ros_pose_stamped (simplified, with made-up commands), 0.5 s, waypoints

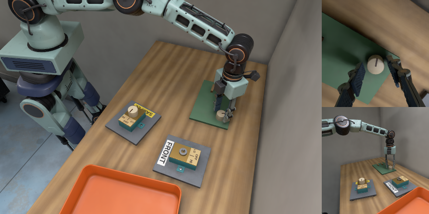R 721 -139 44, 3 2 -100, 52 -85 0, 50. Base. Camera 553 -715 689, -7 66 -75, 99 12 1
pose: {position: {x: 0.7212, y: -0.1388, z: 0.0443}, orientation: {x: -0.963, y: -0.271, z: -0.017, w: 0.004}}
gripper: {position: 0.0498}
base: {forward: 0.0000, left: 0.0000, turn_left: 0.000}

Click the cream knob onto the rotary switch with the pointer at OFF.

gripper: {position: 0.0219}
base: {forward: 0.0000, left: -0.0001, turn_left: 0.000}
